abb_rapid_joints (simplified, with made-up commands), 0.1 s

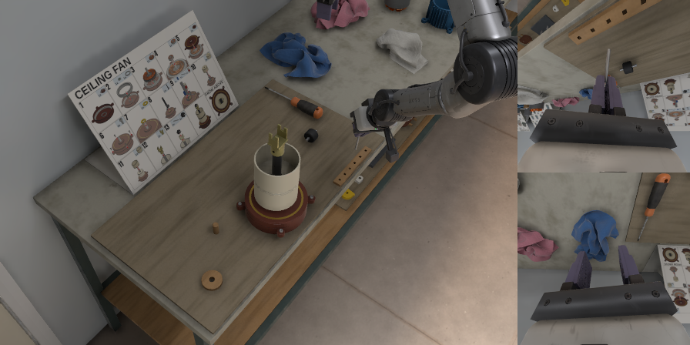R joints -39 11 -48 133 -22 -98 84, 60 -56 247, 1 0 -100, 67 74 0, 45. L joints -2 65 -84 109 -11 -15 4, 91 275 116, 14 -48 -87, 98 -3 17, 4. Torso joints 671. Base. Camera 615 1105 1105, -19 -60 -78, -96 30 0
T_ROB_R: MoveAbsJ [-38.6,10.9,-47.9,132.9,-21.8,-97.6,84.1], v10, fine, tool0;
T_ROB_R: g_MoveTo 45.2;
T_ROB_L: MoveAbsJ [-1.5,64.8,-83.6,108.6,-11.1,-15.1,3.8], v10, fine, tool0;
T_ROB_L: g_MoveTo 3.7;
Set_torso [671.1];
Set_base [0.0,0.0,0.0];

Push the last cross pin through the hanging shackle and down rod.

T_ROB_L: MoveAbsJ [1.9,66.7,-84.9,116.9,-13.6,-32.8,-4.2], v400, fine, tool0;
T_ROB_L: g_MoveTo 0.0;
